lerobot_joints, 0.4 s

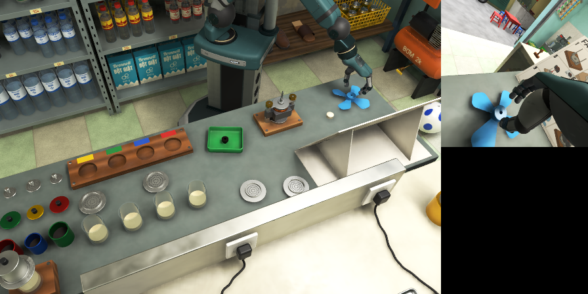R joints -78 24 101 18 0, 170 590 866, 0 0 -100, 21 98 0, 43, tips 15 18 125, 24 76 125, 6 76 125. Torso joints 471. Base. Camera 1287 560 1784, -56 -26 -79, -42 91 0
{"j1.pos": -78.0, "j2.pos": 24.5, "j3.pos": 100.7, "j4.pos": 17.7, "j5.pos": 0.0, "grip.pos": 44, "thumb_x.pos": 15.0, "thumb_y.pos": 18.1, "thumb_z.pos": 124.5, "index_x.pos": 23.6, "index_y.pos": 75.5, "index_z.pos": 125.4, "middle_x.pos": 6.2, "middle_y.pos": 76.0, "middle_z.pos": 125.0, "t1.pos": 470.5, "forward.pos": 0.0, "left.pos": 0.0, "turn_left.pos": 0.0}

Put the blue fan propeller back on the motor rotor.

{"j1.pos": -78.3, "j2.pos": 27.6, "j3.pos": 102.2, "j4.pos": 13.1, "j5.pos": 0.3, "grip.pos": 44, "thumb_x.pos": 15.5, "thumb_y.pos": 18.3, "thumb_z.pos": 124.2, "index_x.pos": 23.6, "index_y.pos": 75.7, "index_z.pos": 125.5, "middle_x.pos": 6.1, "middle_y.pos": 76.1, "middle_z.pos": 125.0, "t1.pos": 470.5, "forward.pos": 0.0, "left.pos": 0.0, "turn_left.pos": 0.0}
